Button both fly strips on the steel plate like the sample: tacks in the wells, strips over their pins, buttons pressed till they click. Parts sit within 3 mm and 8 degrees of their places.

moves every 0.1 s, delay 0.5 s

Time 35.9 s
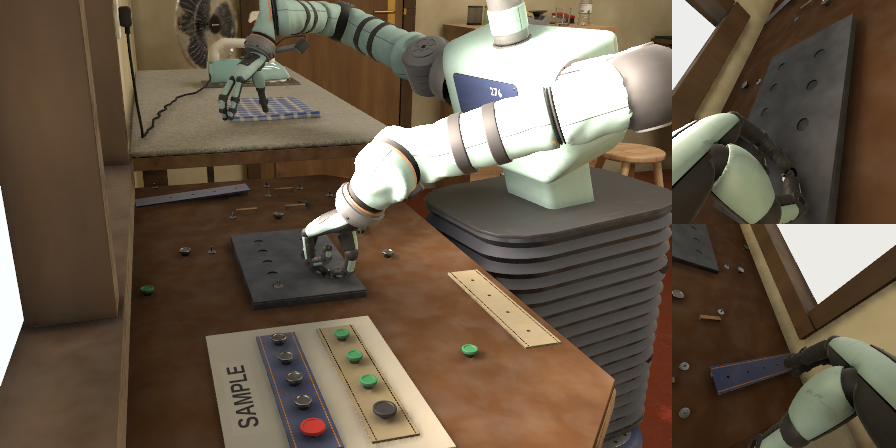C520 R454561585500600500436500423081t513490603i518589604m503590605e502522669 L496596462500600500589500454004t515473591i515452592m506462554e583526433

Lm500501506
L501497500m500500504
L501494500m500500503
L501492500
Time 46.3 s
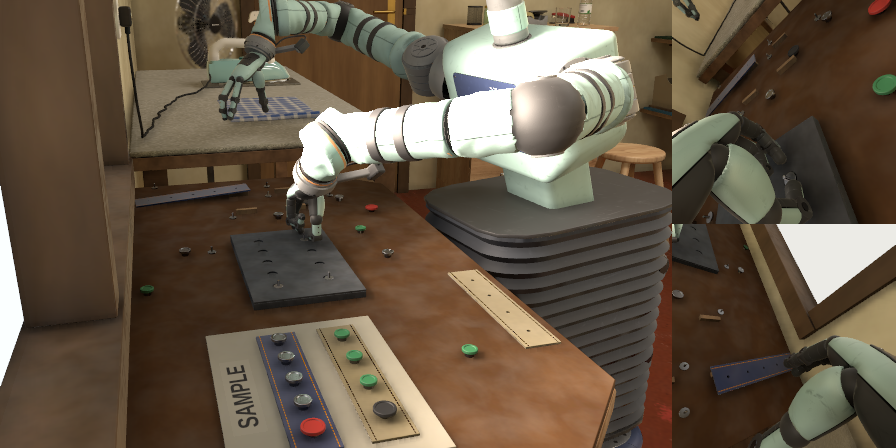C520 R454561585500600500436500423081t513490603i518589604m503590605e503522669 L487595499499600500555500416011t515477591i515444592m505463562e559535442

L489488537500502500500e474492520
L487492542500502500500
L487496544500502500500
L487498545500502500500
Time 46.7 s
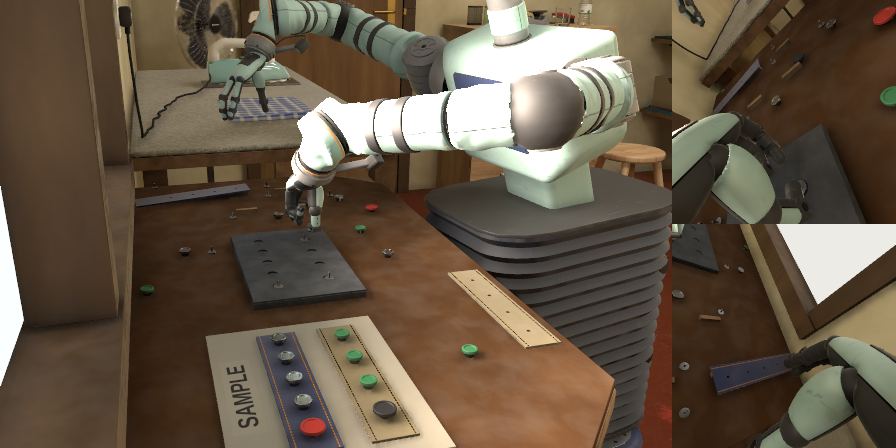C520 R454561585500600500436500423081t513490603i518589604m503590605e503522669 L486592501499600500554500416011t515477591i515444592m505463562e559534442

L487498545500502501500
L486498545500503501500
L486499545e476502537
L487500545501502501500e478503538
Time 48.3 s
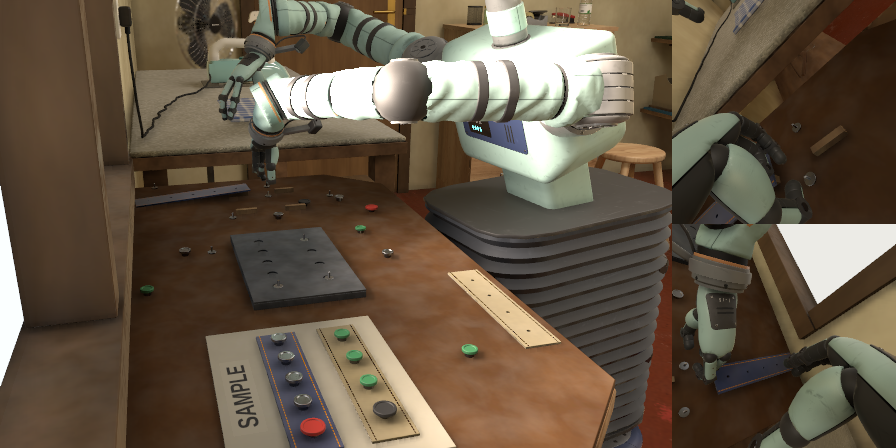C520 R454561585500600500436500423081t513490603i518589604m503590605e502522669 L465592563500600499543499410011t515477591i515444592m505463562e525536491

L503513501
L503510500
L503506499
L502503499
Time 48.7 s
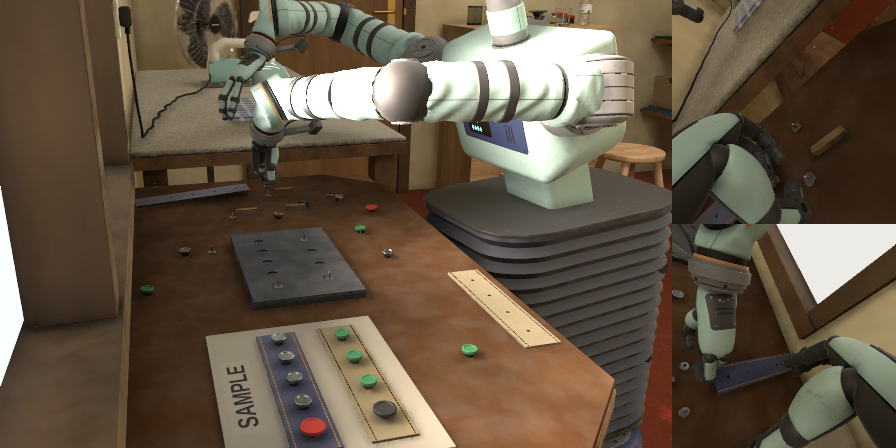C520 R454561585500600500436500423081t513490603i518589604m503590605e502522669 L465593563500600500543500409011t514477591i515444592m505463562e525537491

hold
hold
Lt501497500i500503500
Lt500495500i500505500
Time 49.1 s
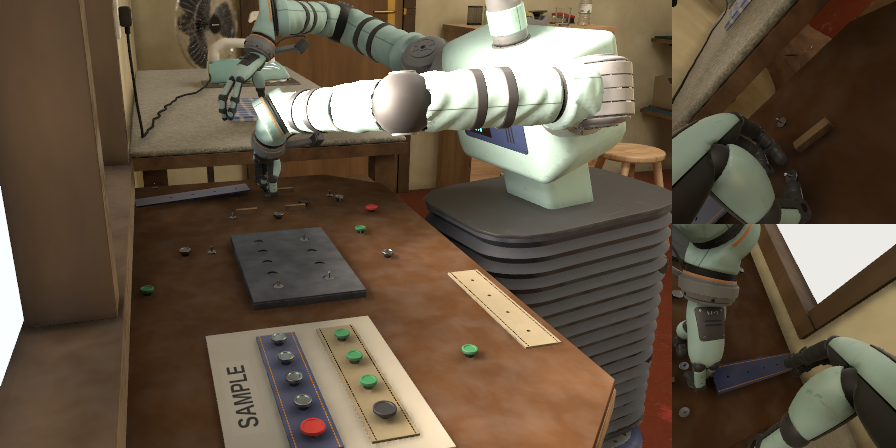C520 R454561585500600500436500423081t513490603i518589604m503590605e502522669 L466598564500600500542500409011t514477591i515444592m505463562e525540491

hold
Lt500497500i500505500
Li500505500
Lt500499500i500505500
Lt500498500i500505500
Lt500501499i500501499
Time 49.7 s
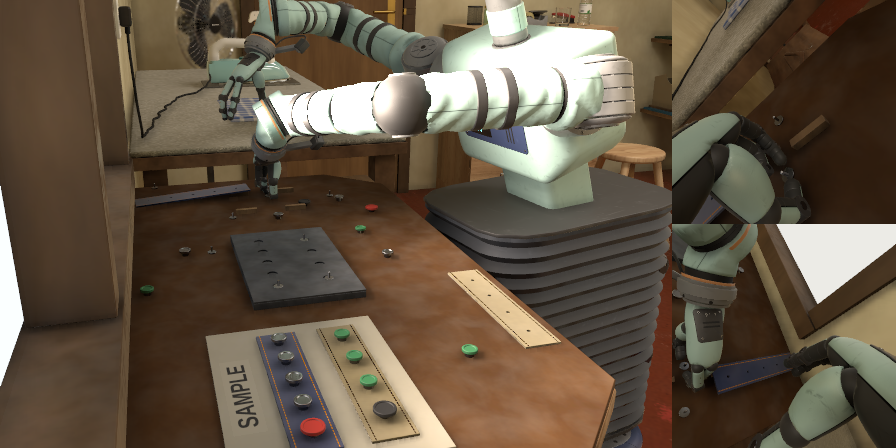C520 R454561585500600500436500423081t513490603i518589604m503590605e502522669 L466599563500600500542500409006t514474591i515447592m505463562e525541491

Lt501498498i501503498m500500498
Lm500500497
Lt501496498i501504498
L502494500m500500497
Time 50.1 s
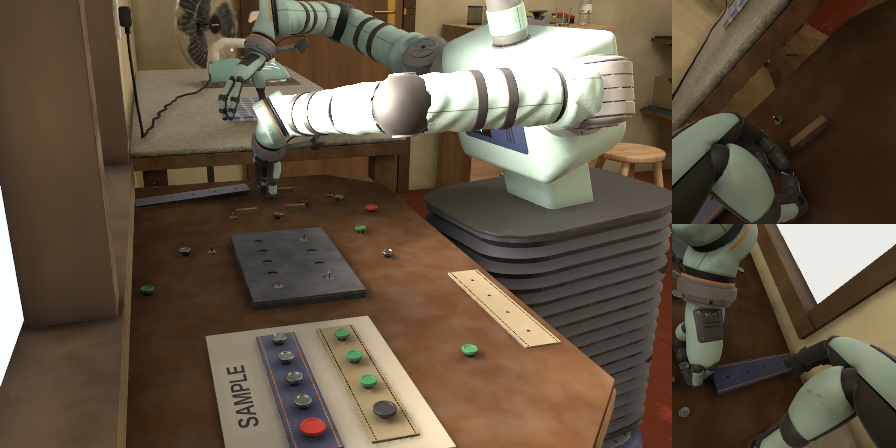C520 R454561585500600500436500423081t513490603i518589604m503590605e502522669 L466599564500600500542500409003t514473591i515451592m505463562e525541491

L502490500
L501485500m500500497
L501481498
L502481488500499500500
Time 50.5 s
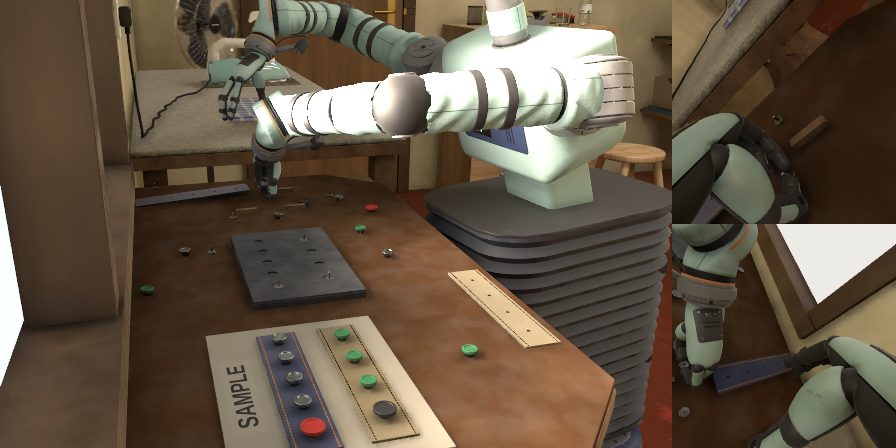C520 R454561585500600500436500423081t513490603i518589604m503590605e502522669 L466599563500600500542500409003t515473590i516452591m505463561e525541491

L503483477m500500498e505490482
L502485465500498500500e508492474
L502489457500498500500e511497469
L502494453500498500500e513501468
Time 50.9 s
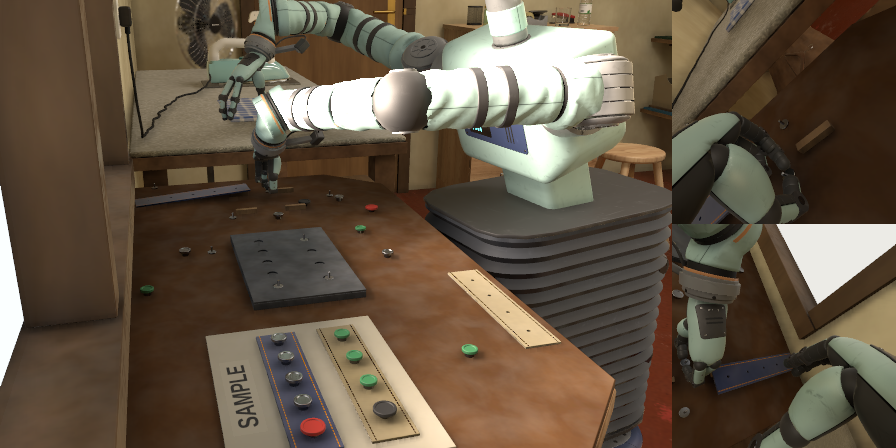C520 R454561585500600500436500423081t513490603i518589604m503590605e502522669 L466595563500600500542500409003t515473590i516452591m505463557e525538490

L502497452500498500500e514503469
L502498453500498500500e515505472
L502498453500498500500e515506474
L503499452500497500500e515505476
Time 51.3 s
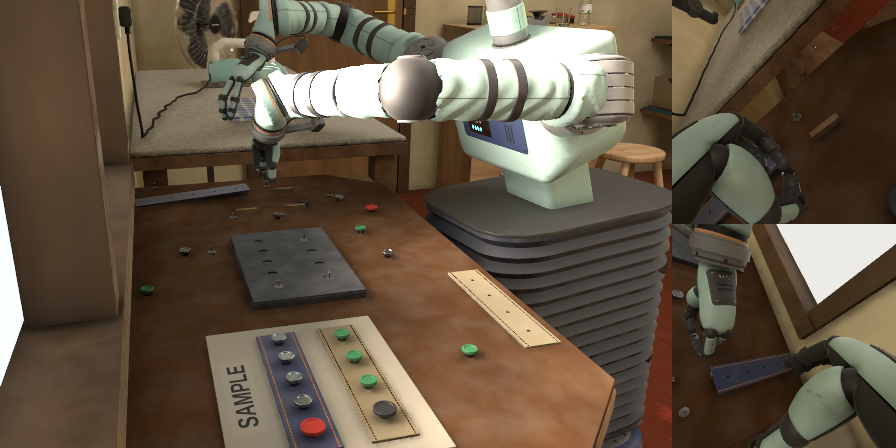C520 R454561585500600500436500423081t513490603i518589604m503590605e502522669 L466588552500600500545500411003t515473590i516452591m505463555e528534479

L503500452500497499500
L502498452
L502499454500498500500
L502501459500497500500
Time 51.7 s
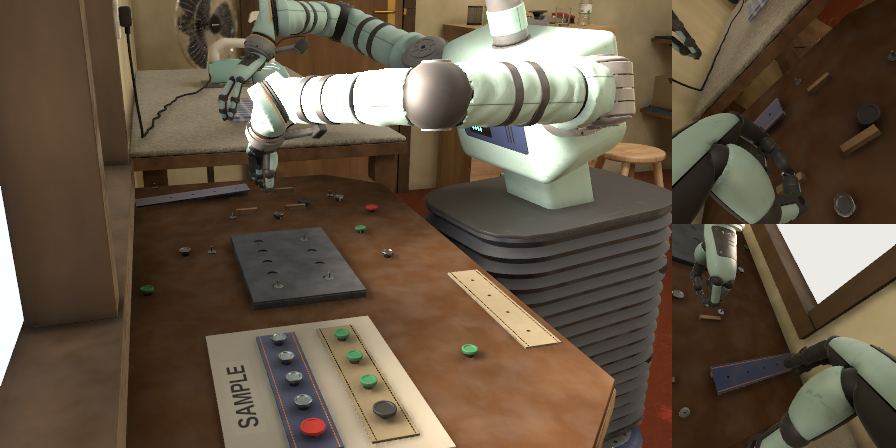C520 R454561585500600500436500423081t513490603i518589604m503590605e503522669 L466588533499600500547501412003t515473590i516452591m505463555e534534468

L502504466499497500500
L501504475499498500500
L501503484
L502501492500499500500
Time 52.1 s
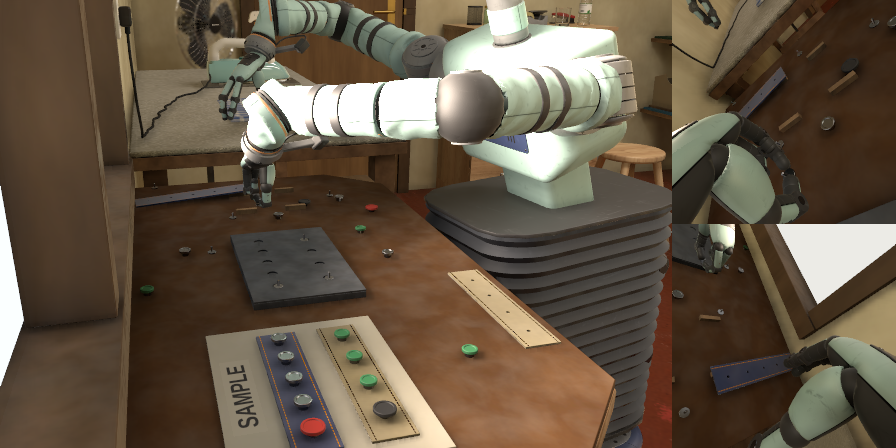C520 R454561585500600500436500423081t513490603i518589604m503590605e503521669 L467588512500600501550501413003t515473590i516452591m505463555e541536457

hold
hold
hold
hold
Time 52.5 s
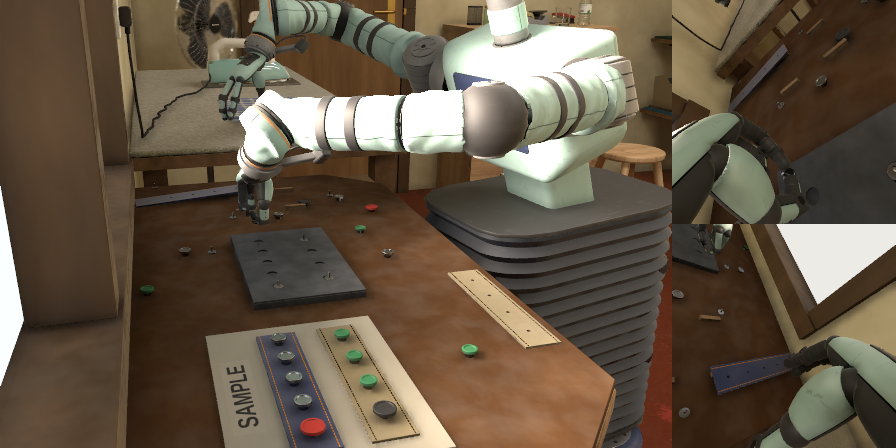C520 R454561585500600500436500423081t513490603i518589604m503590605e503521669 L467589497499600500553501415003t515473590i516452591m505463555e547539452

L502505501
L503510501e497504502
L503510501499500500500
L503508500
L502505500500500500500
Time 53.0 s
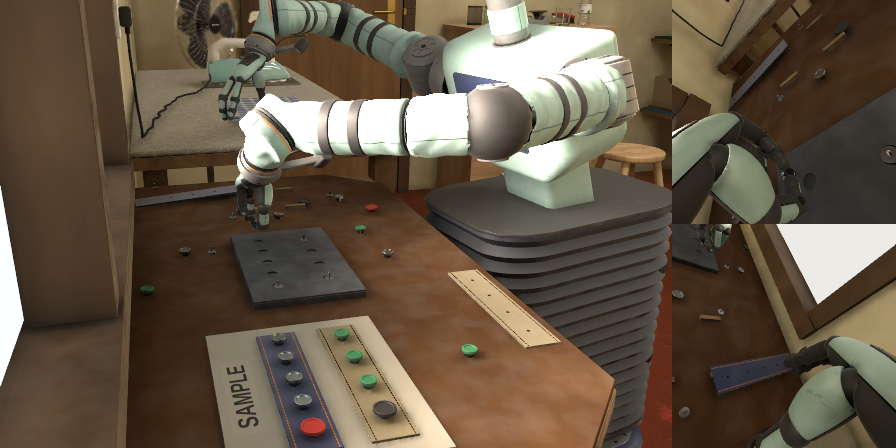C520 R454561585500600500436500423081t513490603i518589604m503590605e503521669 L468590495500600500554501416003t515473590i516452591m505463555e547539451

L501503500
hold
hold
hold
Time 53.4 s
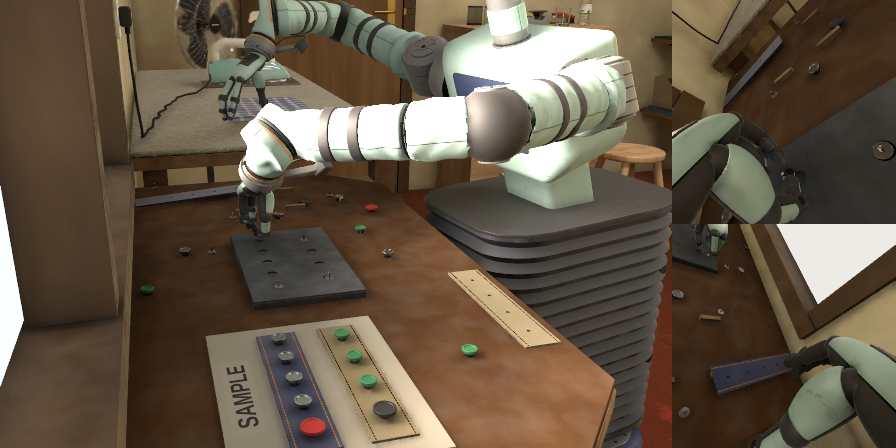C520 R454561585500600500436500423081t513490603i518589604m503590605e503522669 L468594495500600500554500416003t515473590i516452591m505463555e547540451

L502498500t500498499i500502499
Lt499500500i500501500
Lt500501500i500499500
Lt500502500i500498500
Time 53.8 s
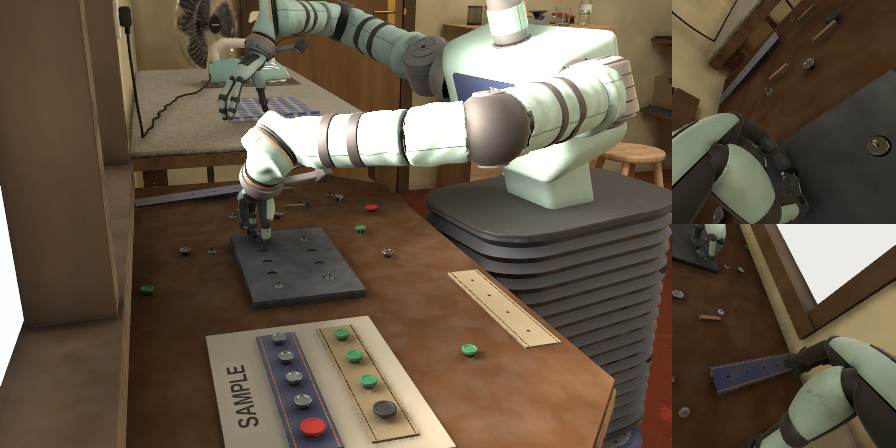C520 R454561585500600500436500423081t513490603i518589604m503590605e503522669 L468596496500600500554500416003t515473590i516452591m505463555e547541451

Lt500503500i500497500
Lt500504500i499493500m500500503
Lt500502500m500500505
Lm500500505
Lm500500505
hold
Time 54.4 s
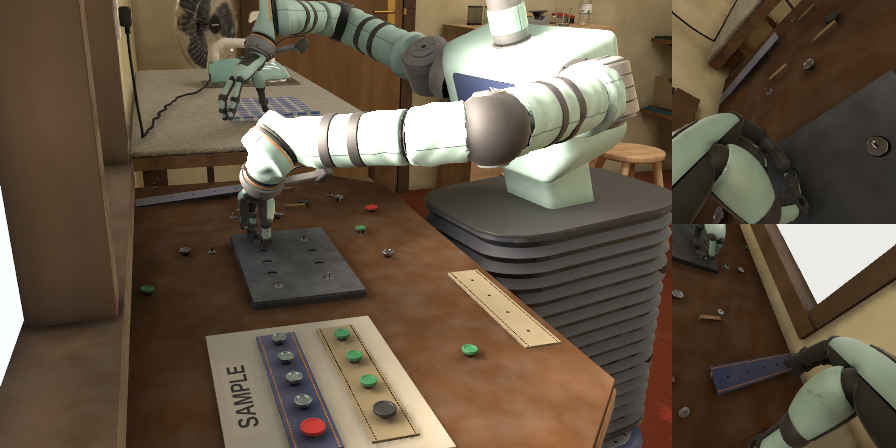C520 R454561585500600500436500423081t513490603i518589604m503590605e503522669 L468596496500600500554500416004t515474590i516451591m505463555e547541451

L501496500
L501492500
L502491500
L502492500
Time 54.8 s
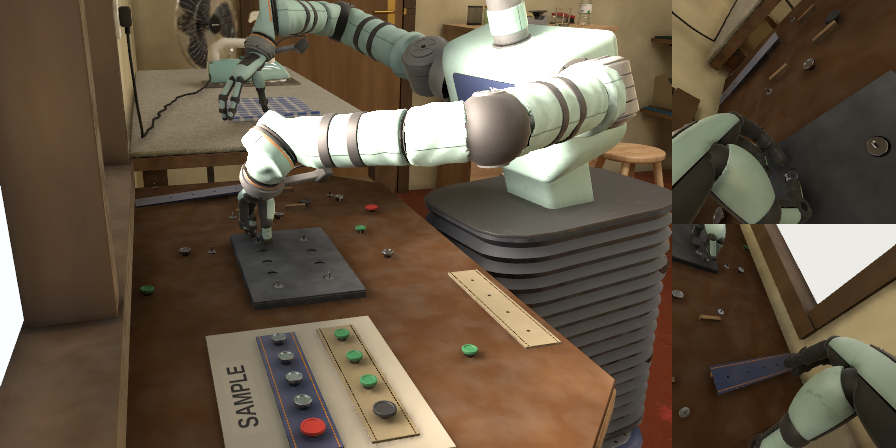C520 R454561585500600500436500423081t513490603i518589604m503590605e503522669 L468596496500600500554500416010t515477590i515444592m505464560e547541451

L499490506500498500500
L494487516500495500500
L489486527500492500500
L485488537500489500500
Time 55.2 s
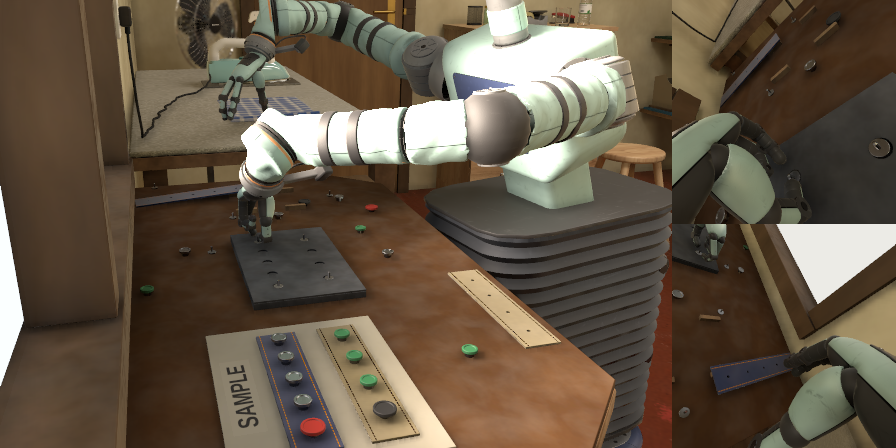C520 R454561585500600500436500423081t513490603i518589604m503590605e503522669 L468594496500600500554500416010t515477590i515444592m505464562e547540451

L483493543500488501500e477488528
L482499545500488501500e476490532
L483503541500488501500e478495533
L486507535500488500500e481498532
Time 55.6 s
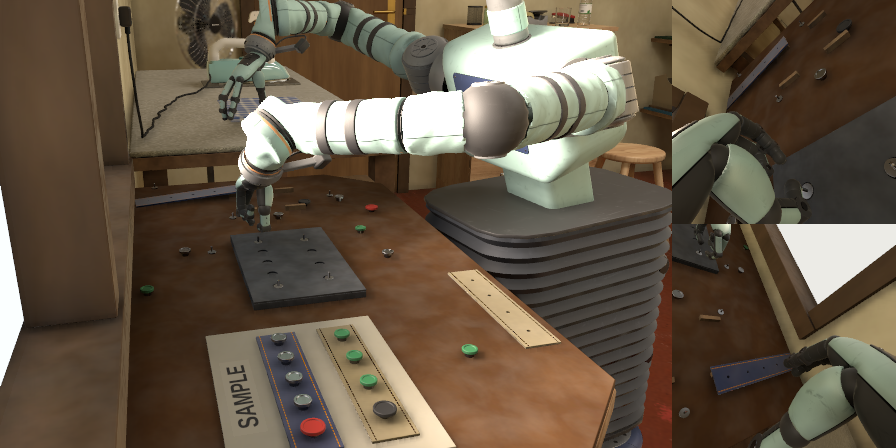C520 R454561585500600500436500423081t513490603i518589604m503590605e503522669 L467591499500600500557500418010t515477590i515444592m505464562e546538452

L489506527501489501500e486498527
L493505519500491501500e490499520
L497502511500494501500e494499513
hold
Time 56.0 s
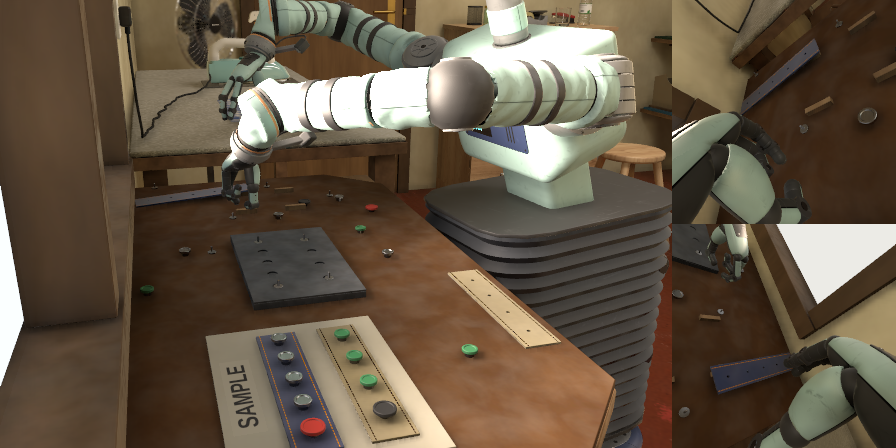C520 R454561585500600500436500423081t513490603i518589604m503590605e503522669 L459588517500600499570499429010t515477590i515444592m505464562e537532463

hold
hold
hold
L502507501
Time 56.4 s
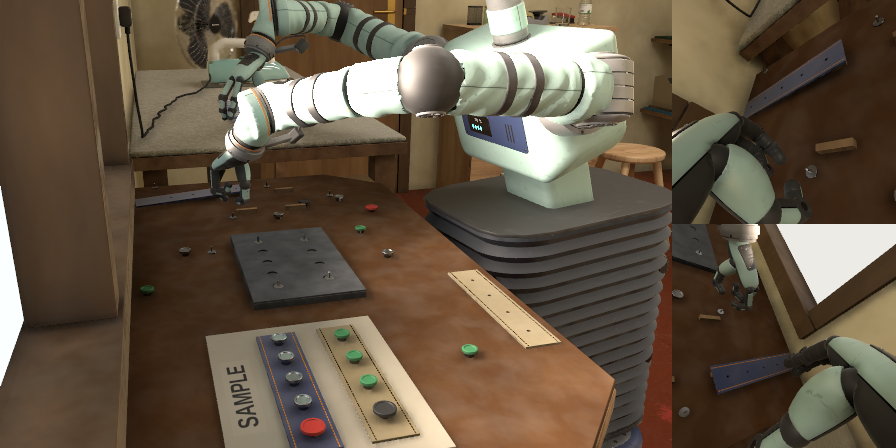C520 R454561585500600500436500423081t513490603i518589604m503590605e502522669 L453592529500600500581499441010t515477590i515444592m505464562e531530475

L503514502
L504514502
L503510501
L502506500
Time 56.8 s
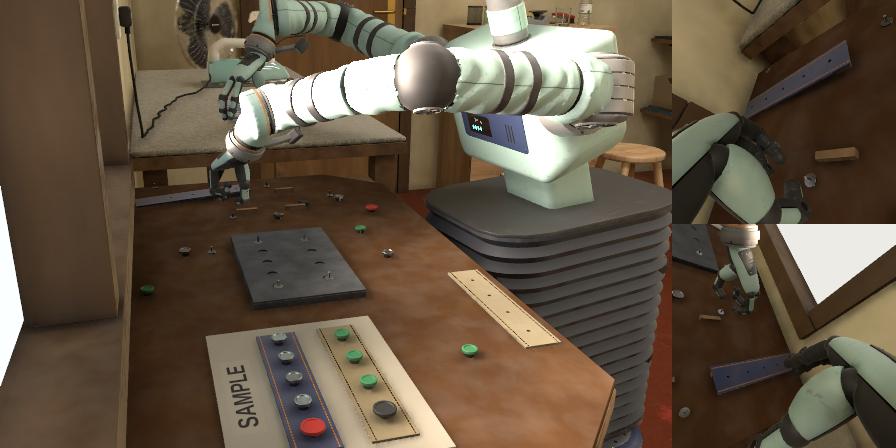C520 R454561585500600500436500423081t513490603i518589604m503590605e502522669 L453592530500600500582500443010t515477590i515444592m505464562e530529476

L502503500
L502501500
hold
hold
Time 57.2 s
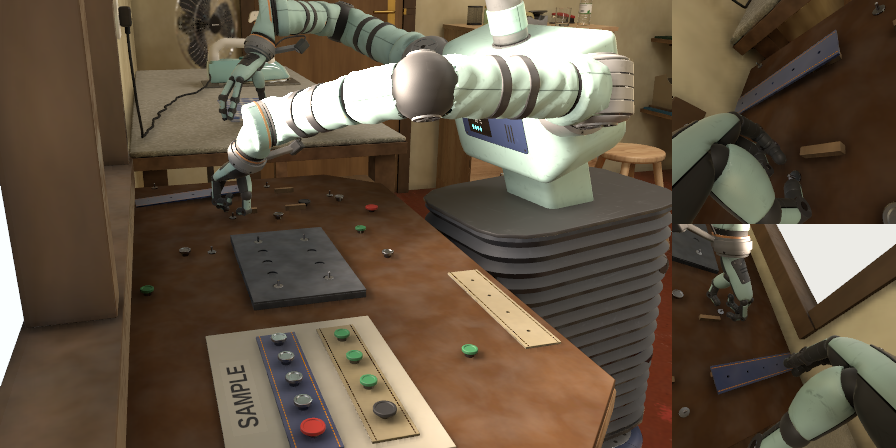C520 R454561585500600500436500423081t513490603i518589604m503590605e502522669 L453598531500600500582500443010t515477590i515444592m505464562e529533476

Lt500495500i500504500
hold
Li500504500
Li500504501
Li500504501
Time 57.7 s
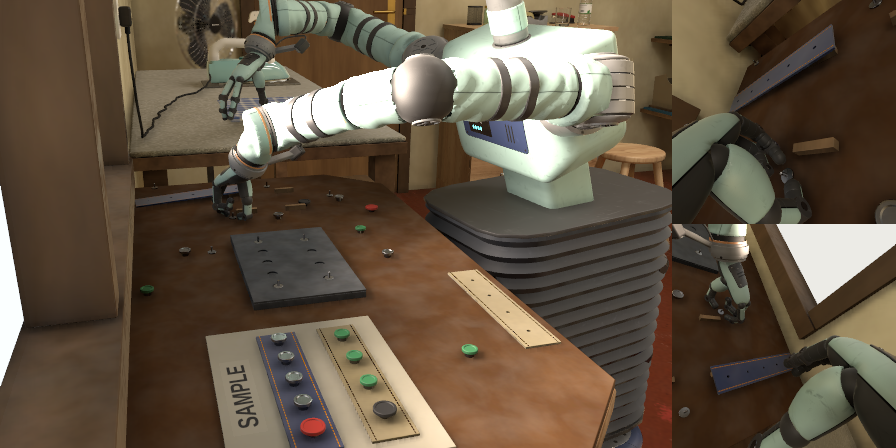C520 R454561585500600500436500423081t513490603i518589604m503590605e502522669 L453599531500600500582500443010t515477590i515444591m505464562e529533476

Lt500499500i500504500
Lt500498500i501505500
Lt500501500i500501500
Lt500499499i500502499m500500499
Lt500497498i500503498m500500497
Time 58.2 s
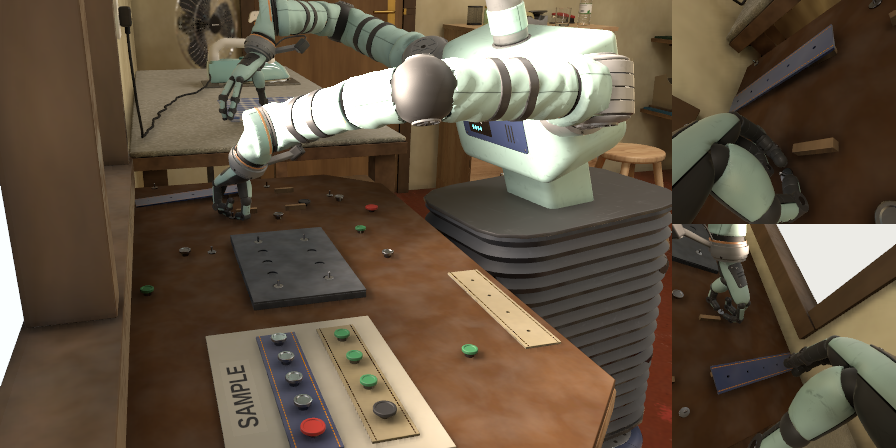C520 R454561585500600500436500423081t513490603i518589604m503590605e502522669 L453599531500600500582500443004t515472590i515448591m505464562e529533476

L502497499t501496498i501504499
L502493499m500500497
L501487500m500500497
L502482500
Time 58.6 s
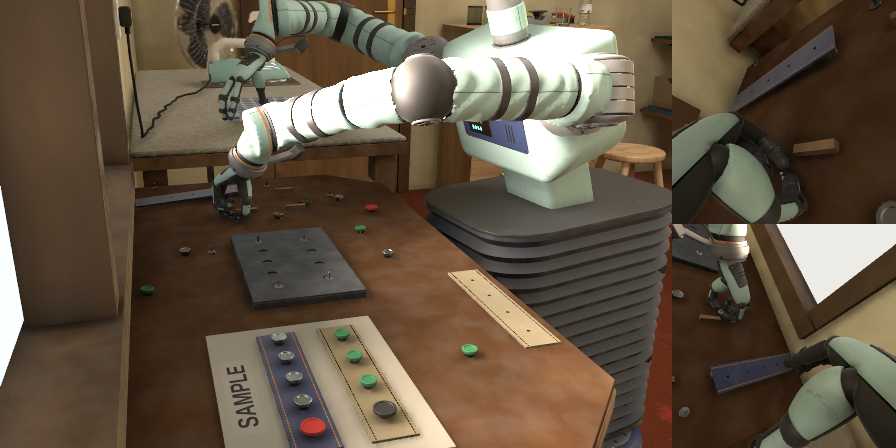C520 R454561585500600500436500423081t513490603i518589604m503590605e502522669 L453599531500600500582500443002t515472591i515451592m505464562e529533476

L504481494m500500497
L507482483
L511484471
L514487461m500499499e517493472
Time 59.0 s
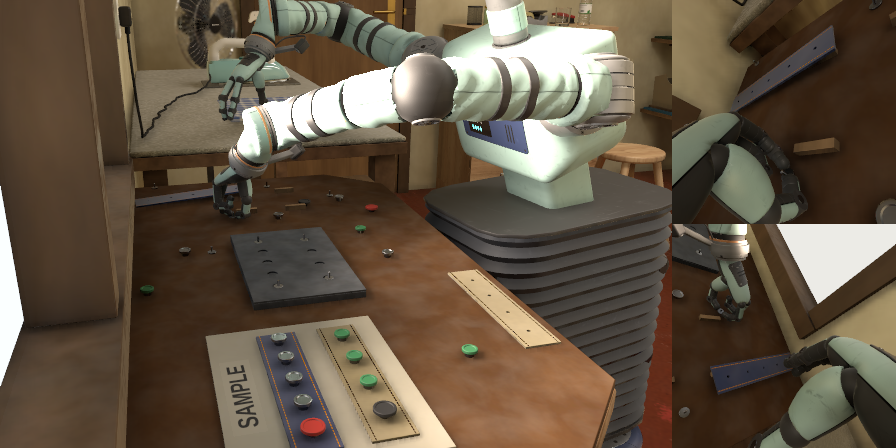C520 R454561585500600500436500423081t513490603i518589604m503590605e502522669 L453598531500600500582500443002t515472590i516451592m505464558e530532476

L516492456
L517495454
L517498453500500499500
L517499453
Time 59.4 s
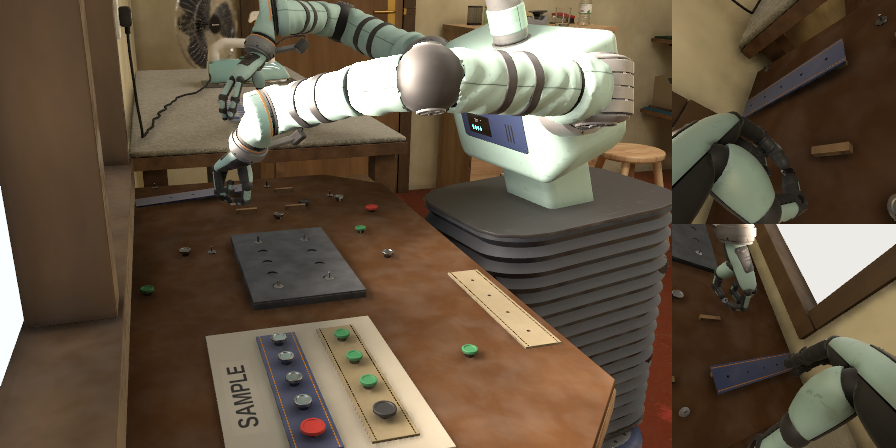C520 R454561585500600500436500423081t513490603i518589604m503590605e503522669 L454591528500600500582500443002t515472590i516451592m505463555e532529473

L517499453
L517499453e523504479
L517499453
L517498454
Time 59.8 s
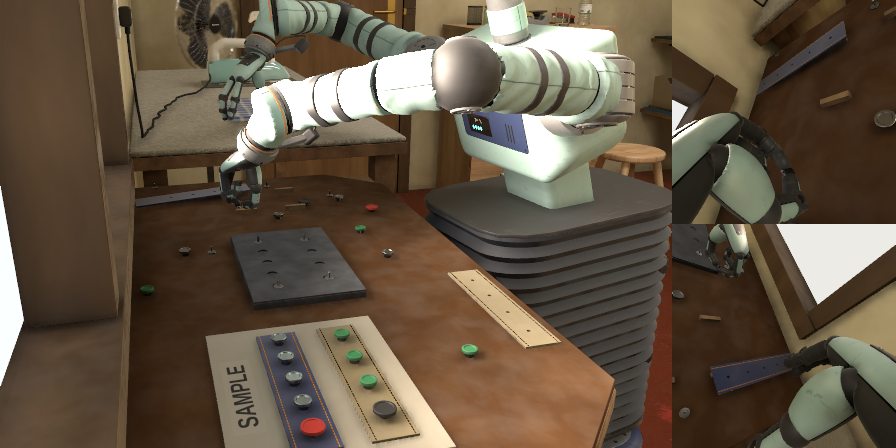C520 R454561585500600500436500423081t513490603i518589604m503590605e503522669 L461588510499600500582501443003t515472590i516451592m505463554e541527459

L515500457
L513503463
L510504471
L508504480
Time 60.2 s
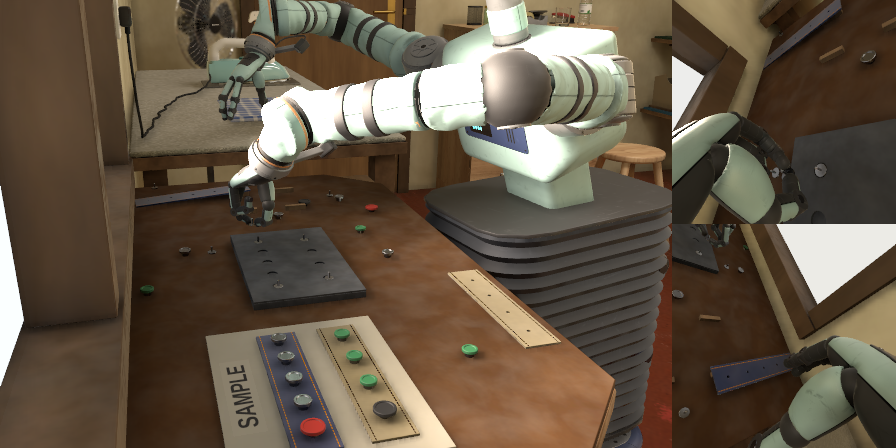C520 R454561585500600500436500423081t513490603i518589604m503590605e503522669 L468588489500600500582500443003t515472590i516451592m505463554e553529447

L505502489
hold
hold
L501499500
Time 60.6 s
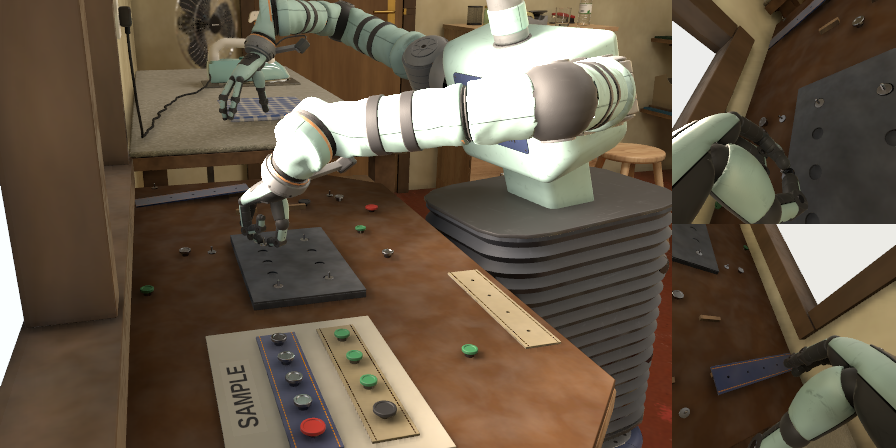C520 R454561585500600500436500423081t513490603i518589604m503590605e503522669 L475589468500600500582500443003t515472590i516451592m505463554e564532440

hold
L502502501
L503507503
L503510503
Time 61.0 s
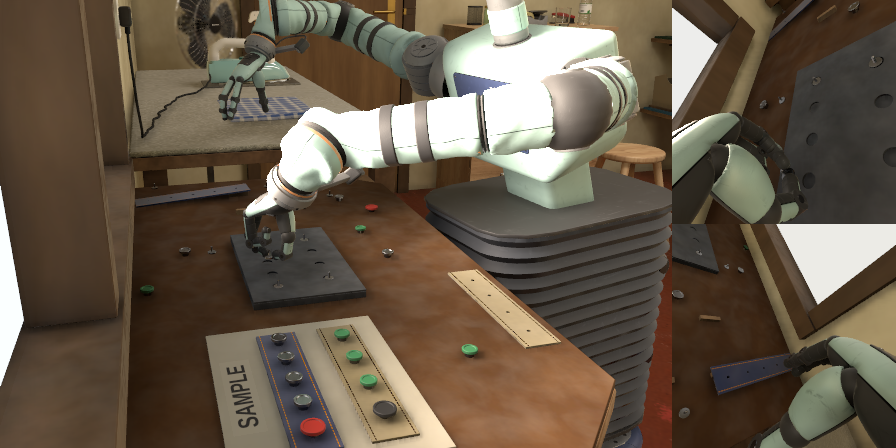C520 R454561585500600500436500423081t513490603i518589604m503590605e503522669 L476590464500600500582500443003t515472590i516451592m505463554e565533439

L502509502
L502507501
L501504500
L501501500e497499502
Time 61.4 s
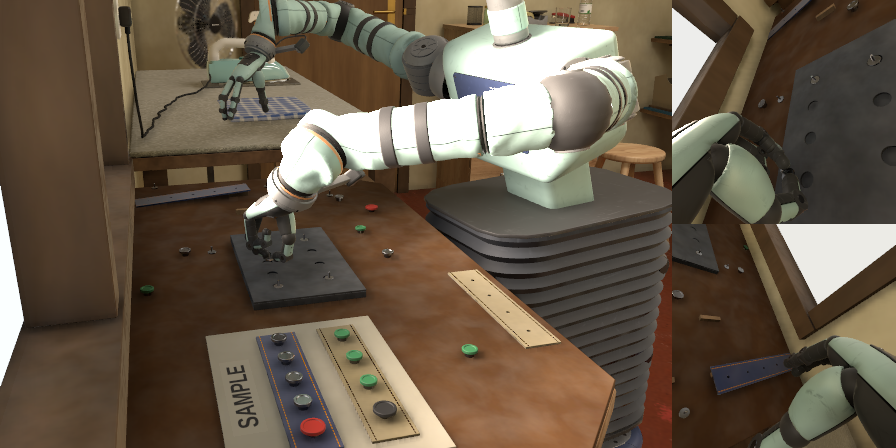C520 R454561585500600500436500423081t513490603i518589604m503590605e503522669 L477592465500600500582500443003t515472590i516451592m505463554e565534439

Le496498502
hold
hold
hold
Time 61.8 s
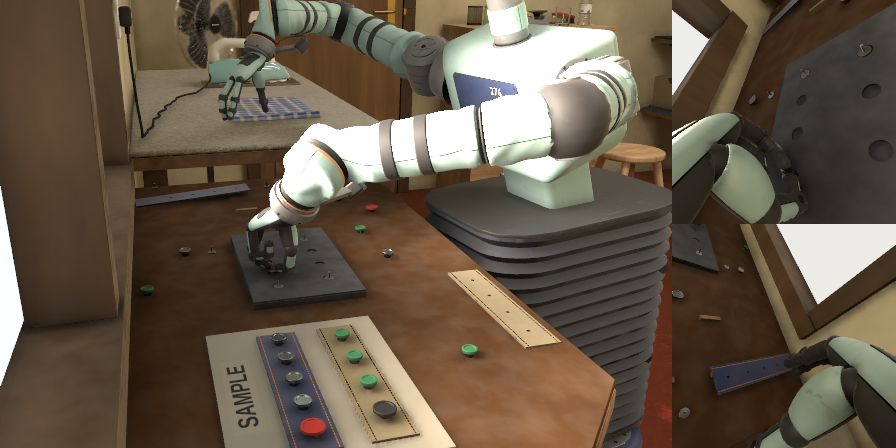C520 R454561585500600500436500423081t513490603i518589604m503590605e503522669 L477596465500600500582500443003t515472590i516451592m505463554e565536439

Lt500499500i500502499
L501498500t500501500i500501500
Li500499500
Lt500502500i500498500
Lt500503500i500496500
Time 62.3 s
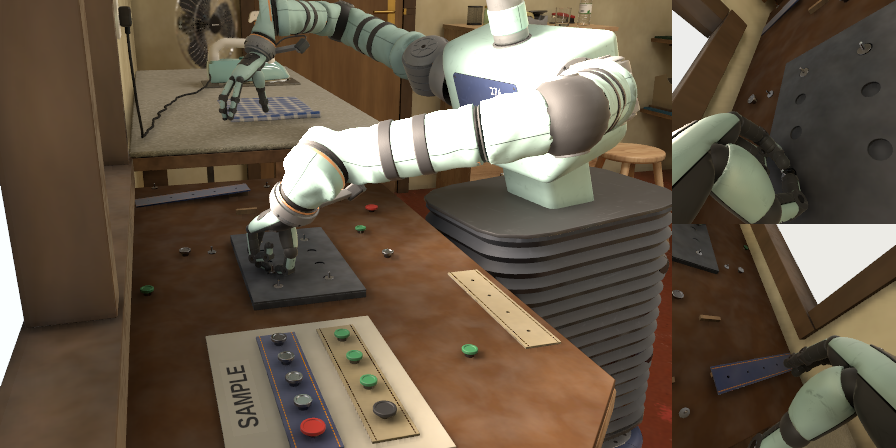C520 R454561585500600500436500423081t513490603i518589604m503590605e503522669 L477596465500600500582500443002t515472590i516451592m505463554e565535439

Lt499504500i499494500m500501504
Lm500501506
Lm500500506
Lm500500504
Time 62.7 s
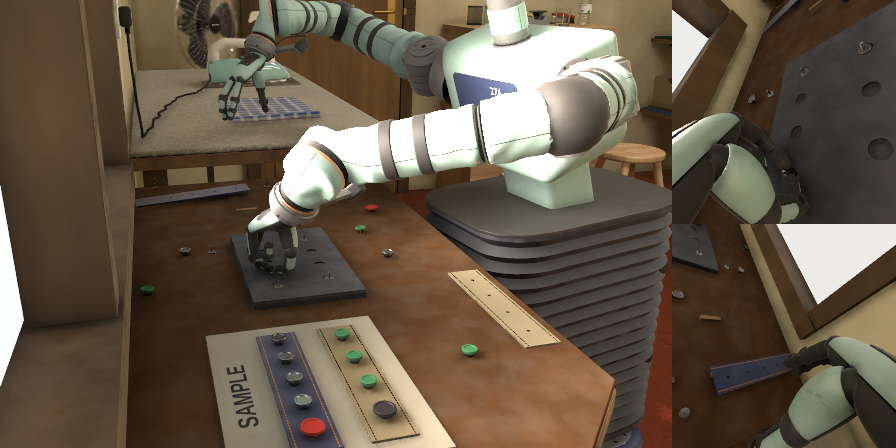C520 R454561585500600500436500423081t513490603i518589604m503590605e503522669 L477596465500600500582500443003t515473590i516451592m505463554e565535439

hold
L501496500
L501493500
L502491501
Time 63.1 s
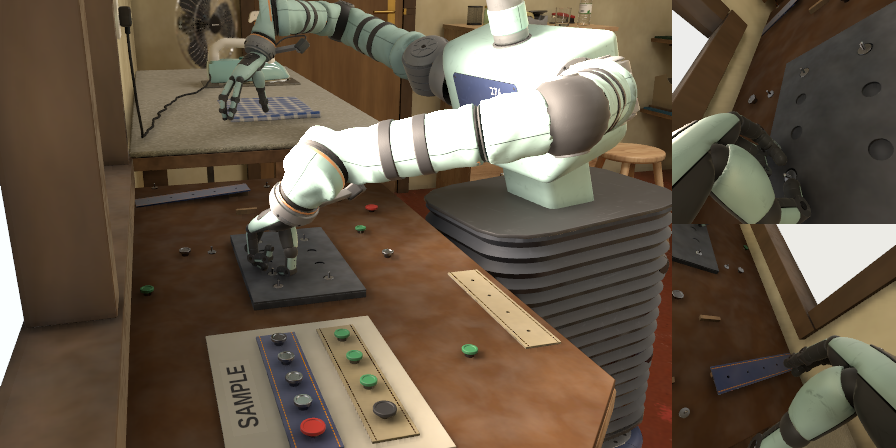C520 R454561585500600500436500423081t513490603i518589604m503590605e503522669 L477596465500600500582500443010t514477590i515445592m505464560e565535439

L502492501
L502490507499498501500
L504487519500496501500
L508486532500495500500
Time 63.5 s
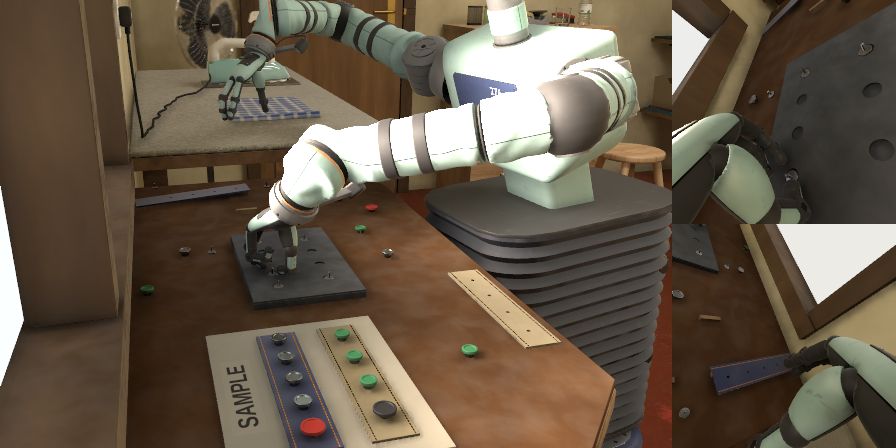C520 R454561585500600500436500423081t513490603i518589604m503590605e503522669 L477595465500600500582500443010t514477590i515444592m505464562e565534439

L510488543500494500500
L511492549500493500500m500500501
L511496552500493500500
L511498553501493499500
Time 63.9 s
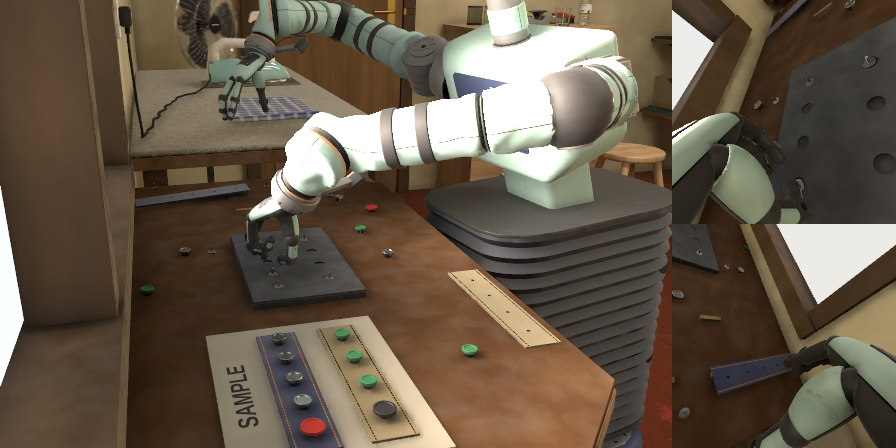C520 R454561585500600500436500423081t513490603i518589604m503590605e503522669 L477592467499600499583500445010t514477590i515444592m505464562e566532439

L512498553501492499500
L512498553500492500500
L512499552500493500500
L512499552501493500500
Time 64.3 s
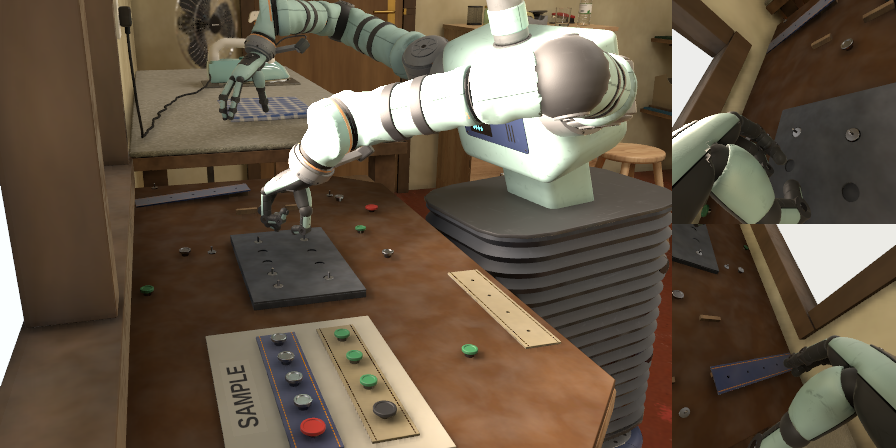C520 R455561585500600500436500423081t513490603i518589604m503590605e503522669 L481588486499600499588500453010t514477590i515444592m505464562e564524441

L512499552501492500500e470495531
L511498553501492500500
L511498553501492500500
L512499552501492500500
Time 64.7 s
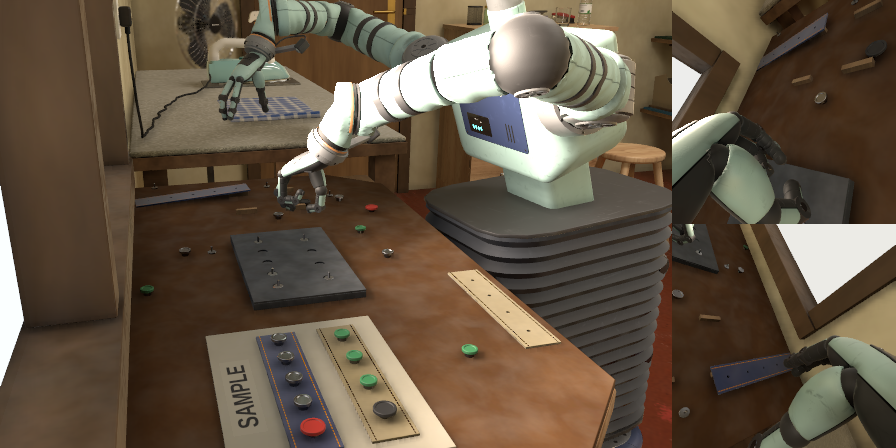C520 R454561585500600500436500423081t513490603i518589604m503590605e502522669 L486588513500600498593499464010t514477590i515444592m505464563e552519450

L512501552500493500500
L511503548500493501500
L510507541501493501500
L508507532501493500500
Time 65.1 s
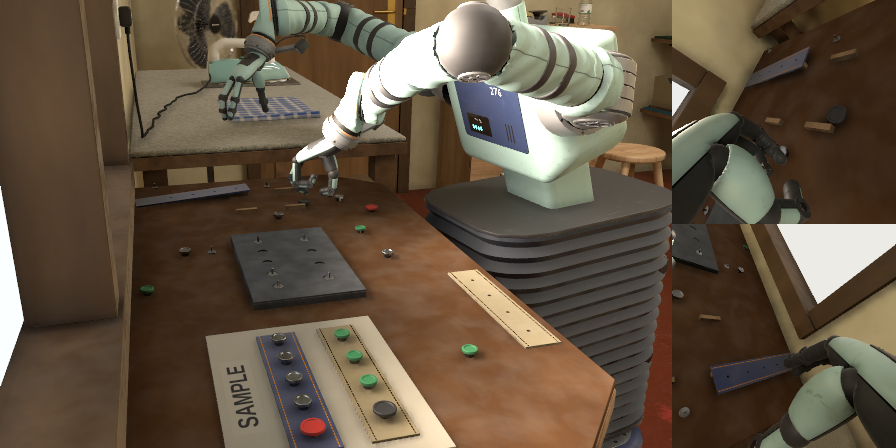C520 R454561585500600500436500423081t513490603i518589604m503590605e502522669 L490588533500600499596500474010t514477590i515444592m505464563e542517461

L506505522501494500500
L504503512
L502500504500499500500
hold
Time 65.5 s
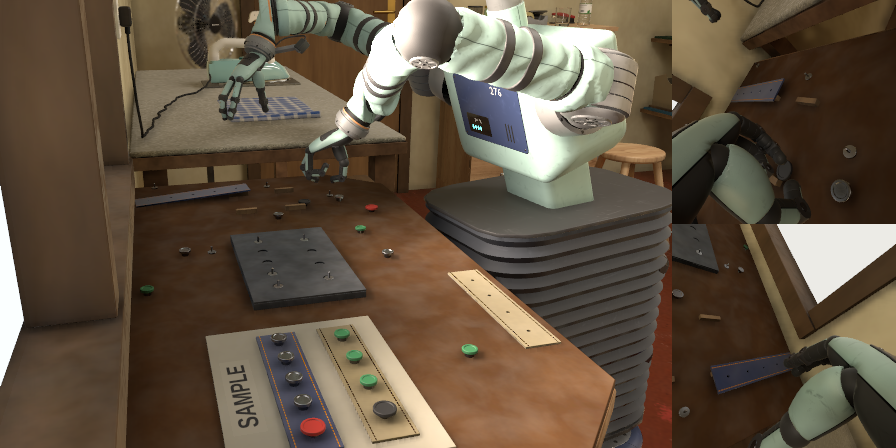C520 R454561585500600500436500423081t513490603i518589604m503590605e502522669 L494590555500600499599500485010t514477590i515444592m505464563e531515482

hold
hold
L501506501
L501513503
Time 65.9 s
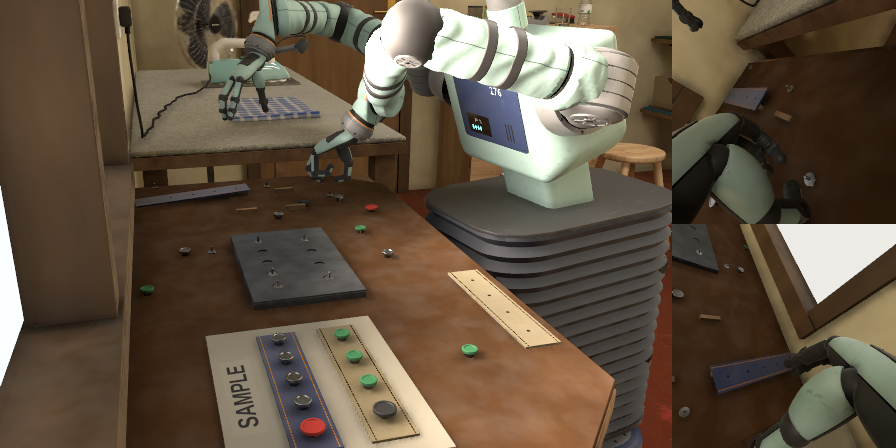C520 R454561585500600500436500423081t513490603i518589604m503590605e502522669 L496592564500600499600500492010t514477590i515444592m505464563e527516495

L501514502501500501500
L501510501e498507503
L502506500e499503503
L502503500e499504501
Le499504499
